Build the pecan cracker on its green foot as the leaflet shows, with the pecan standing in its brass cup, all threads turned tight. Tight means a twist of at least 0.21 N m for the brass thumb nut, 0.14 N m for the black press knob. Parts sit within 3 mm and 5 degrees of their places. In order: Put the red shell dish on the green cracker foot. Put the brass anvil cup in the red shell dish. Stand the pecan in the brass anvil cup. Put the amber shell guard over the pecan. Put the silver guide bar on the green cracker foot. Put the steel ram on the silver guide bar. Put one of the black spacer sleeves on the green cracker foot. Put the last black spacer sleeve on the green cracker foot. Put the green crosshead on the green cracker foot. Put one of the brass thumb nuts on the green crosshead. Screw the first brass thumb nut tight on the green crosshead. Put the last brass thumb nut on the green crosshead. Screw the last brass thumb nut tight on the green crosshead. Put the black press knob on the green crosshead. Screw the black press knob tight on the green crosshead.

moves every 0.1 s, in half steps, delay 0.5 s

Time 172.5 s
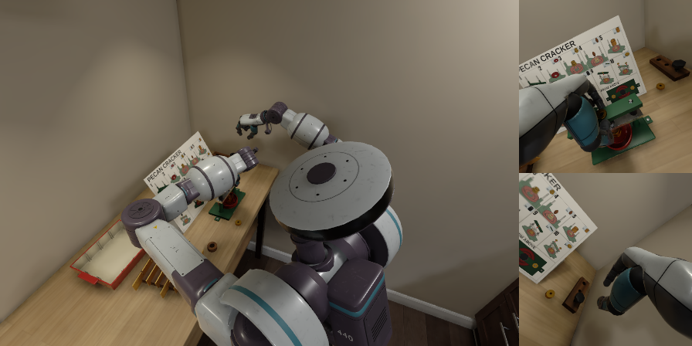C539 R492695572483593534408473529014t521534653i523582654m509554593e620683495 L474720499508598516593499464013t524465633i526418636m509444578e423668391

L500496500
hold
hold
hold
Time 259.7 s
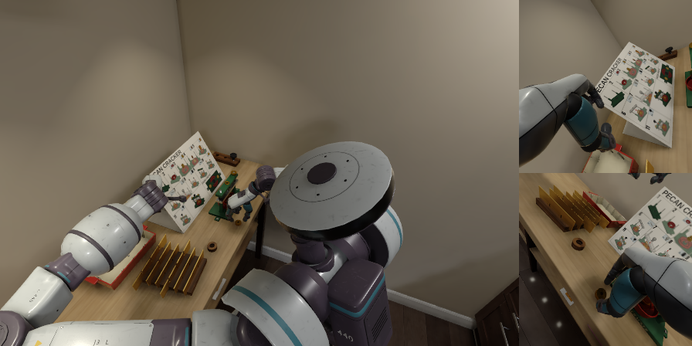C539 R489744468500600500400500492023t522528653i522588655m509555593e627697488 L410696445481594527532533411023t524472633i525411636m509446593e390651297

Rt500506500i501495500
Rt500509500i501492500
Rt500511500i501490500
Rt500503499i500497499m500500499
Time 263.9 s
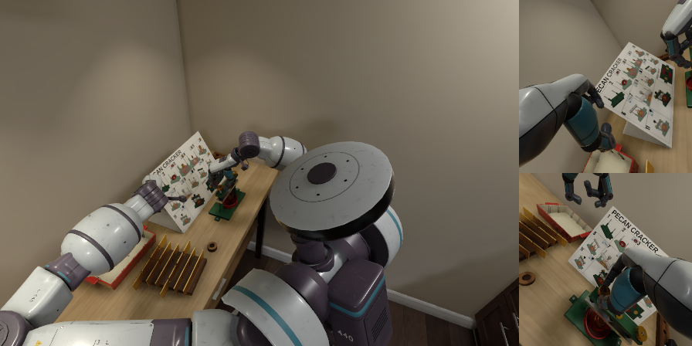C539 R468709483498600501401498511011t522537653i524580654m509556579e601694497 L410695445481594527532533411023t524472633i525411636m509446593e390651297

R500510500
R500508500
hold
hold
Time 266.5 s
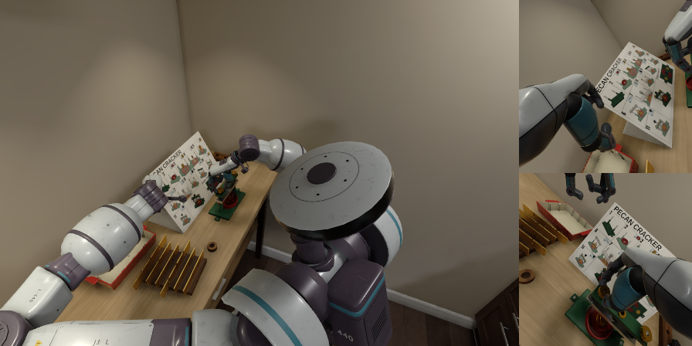C539 R468713483498600501401498511007t512539653i533576655m509556587e602695496 L410696445481594527532533411023t524472633i525411636m509446593e390651297

Rt498497500i502503500
Rt492500500i509501500
Rt485505500i515495500
Rt483509500i516491500
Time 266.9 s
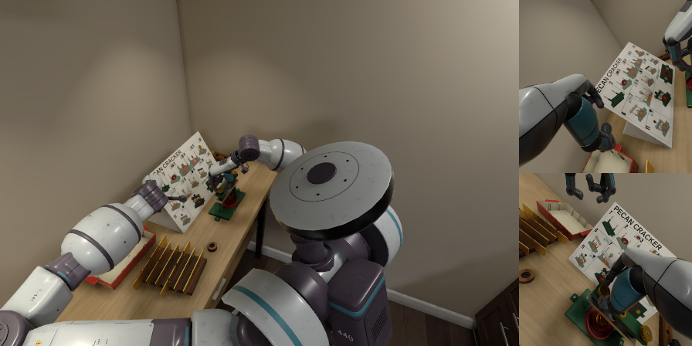C539 R468713484498600501401498511011t520536653i524580654m509556587e602695496 L410696445481594527532532411023t524472633i525411636m509446593e390651297

Rt489510499i510491499
Rt499511499i501490498
Rt509514499i494487497
Rt512514498i492486496
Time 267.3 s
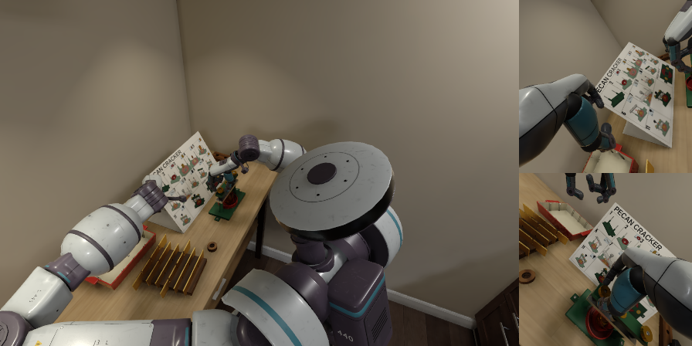C539 R468713483498600501401498511017t518532653i527584654m509556587e602695496 L410695445481594527532533411023t524472633i525411636m509446593e390651297

Rt513509499i494491497
Rt514508499
Rt514508498i494491496
Rt514510498i493491496
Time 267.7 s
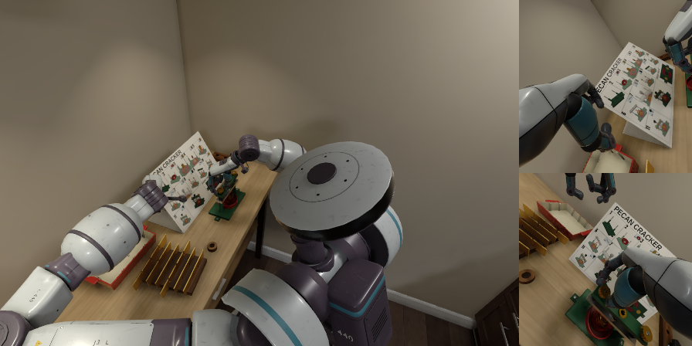C539 R468713483498600501401498511004t503541653i542575654m509556587e602695496 L410695445481594527532533411023t524472633i525411636m509446593e390651297

Rt514511497i492491496
Rt515512496i493490495
Rt514513495i493488495
Rt513515495
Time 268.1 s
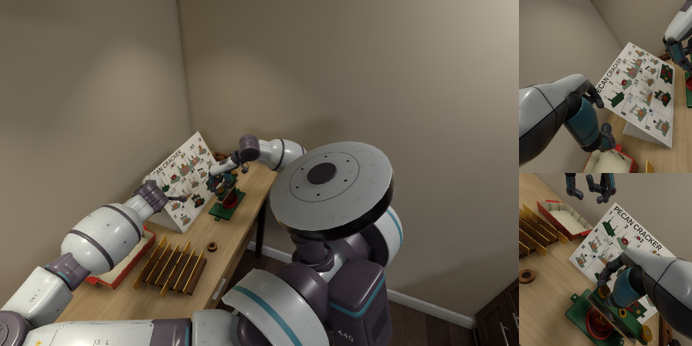C539 R468713483498600501401498511001t506543653i538572654m509556587e602695496 L410695445481594527532533411023t524472633i525411636m509446593e390651297

Ri497486496
Rt503499500i498502500
Rt501496500i499505500
Rt500496500i501505500
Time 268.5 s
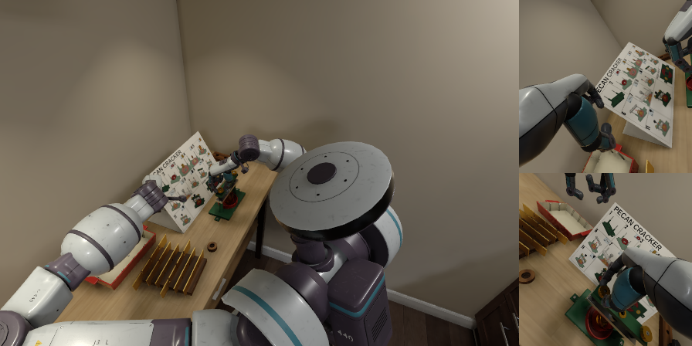C539 R468713483498600501401498511008t513538653i531577655m509556587e602695496 L410696445481594527532533411023t524472633i525411636m509446593e390651297

Rt494498500i506502500
Rt487502500i512498500
Rt483507500i516493500
Rt486510500i513491500
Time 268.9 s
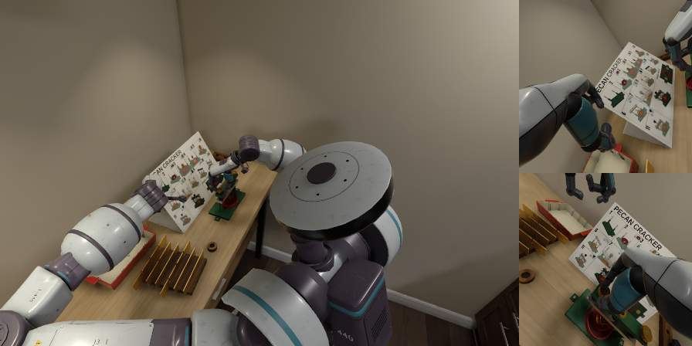C539 R468713484498600501401498511011t521536653i524580654m509556587e602695496 L410696445481594527532533411023t524472633i525411636m509446593e390651297

Rt495511499i505490499
Rt506513499i497488498
Rt512514498i492486496
Rt514509500
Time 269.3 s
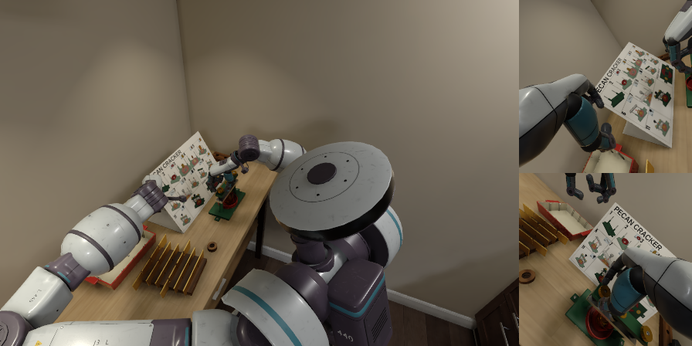C539 R468713483498600501401498511016t515533653i530584654m509556587e602695496 L410695445481594527532533411023t524472633i525411636m509446593e390651297

Rt513508499i494491496
Rt513508498i494491496
Rt513509498i493491496
Rt514510497i493491496
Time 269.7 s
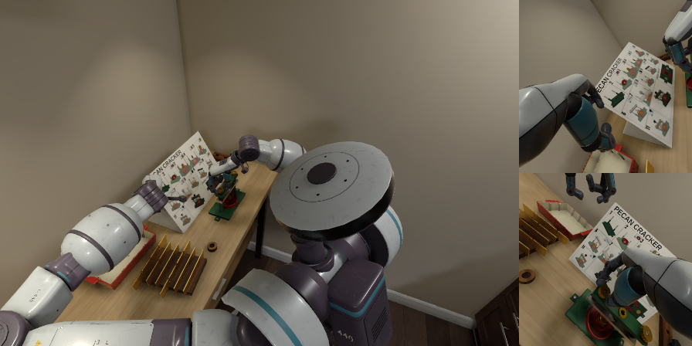C539 R468713483498600501401498511000t504544653i541572654m509556587e602695496 L410695445481594527532533411023t524472633i525411636m509446593e390651297

Rt515511496i493490495
Rt515513495i493489495
Rt514514495i494488495
Ri496487496
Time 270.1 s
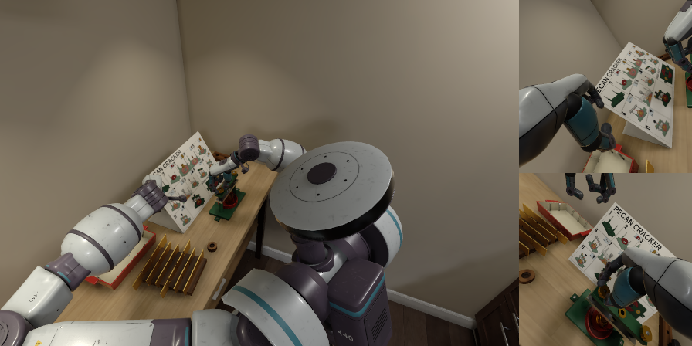C539 R468713483498600501401498511001t508542653i538573654m509556587e602695496 L410696445481594527532533411023t524472633i525411636m509446593e390651297

Rt504500500i497501500
Rt502497500i499504500
Rt501496500i500505500
Rt497497500i503503500
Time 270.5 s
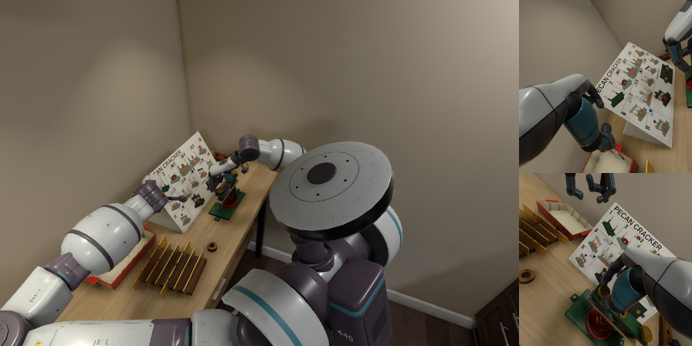C539 R468713483498600501401498511008t515538653i530578654m509556587e602695496 L410696445481594527532533411023t524472633i525411636m509446593e390651297

Rt490500500i510499500
Rt483506500i515494500
Rt483509500i515491500
Rt491510499i508491499
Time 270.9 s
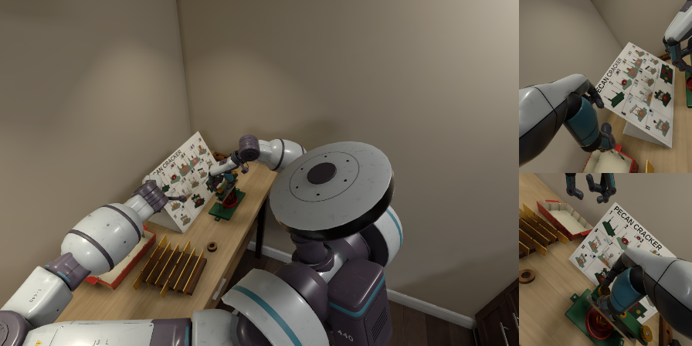C539 R468713483498600501401498511013t521535653i524581654m509556587e602695496 L410695445481594527532533411023t524472633i525411636m509446593e390651297

Rt502512499i500489498
Rt510514499i493487497
Rt512514498i492486496
Rt513509499i494491497
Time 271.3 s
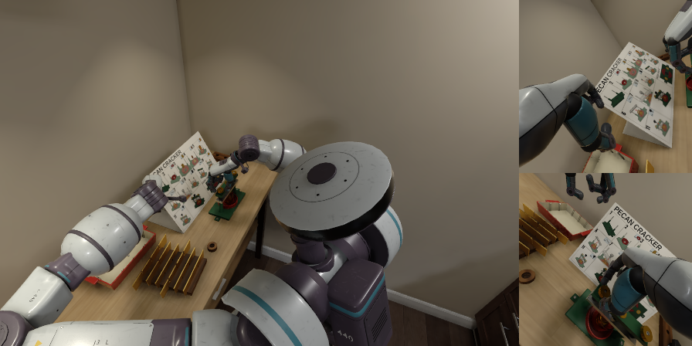C539 R468713483498600501401498511016t515533653i531583654m509556587e602695496 L410695445481594527532533411023t524472633i525411636m509446593e390651297

Rt514508499
Rt514508498i494491496
Rt514510497i493491495
Rt514511496i492491495
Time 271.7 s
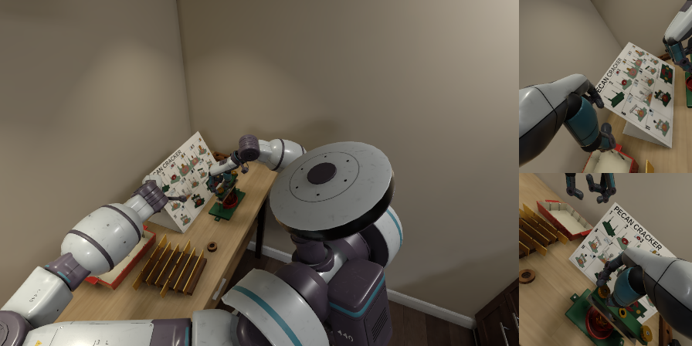C539 R468713483498600501401498511000t504544653i540571653m509556587e602695496 L410695445481594527532533411023t524472633i525411636m509446593e390651297

Rt515512496i493490495
Rt514513496i493488496
Rt513515496i495487496
hold
